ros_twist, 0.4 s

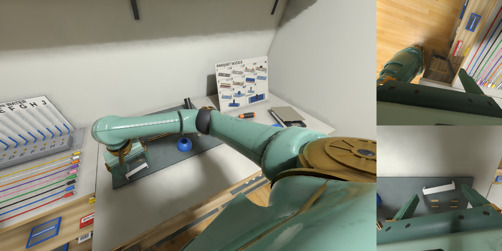R 475 -23 62, 0 -1 -100, -3 100 -1, 106. L 409 355 161, 1 0 -100, 99 -15 1, 100. Base. Head -37 44. Camera 155 -49 521, 57 -43 -70, -60 -80 0

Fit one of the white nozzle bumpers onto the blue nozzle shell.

right_twist: {linear: {x: 0.001, y: -0.001, z: -0.025}, angular: {x: 0.00, y: 0.00, z: -0.02}}
right_gripper: {position: 0.106}
left_twist: {linear: {x: 0.000, y: 0.000, z: 0.000}, angular: {x: 0.00, y: 0.00, z: 0.00}}
left_gripper: {position: 0.100}
cmd_vel: {linear: {x: 0.000, y: 0.000}, angular: {z: 0.000}}
head: {pan: 0.00, tilt: 0.00}
